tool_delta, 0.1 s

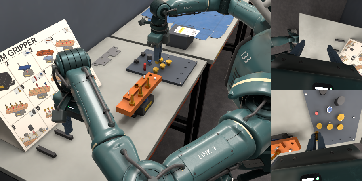R 90 610 1047, 0 100 0, 46 0 89, 9. L -136 527 518, -2 100 -1, -88 -1 48, 76. Base. Camera 699, 0 60 80, 100 0 0

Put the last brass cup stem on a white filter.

R481447487500500500491 L500500500 B500500500
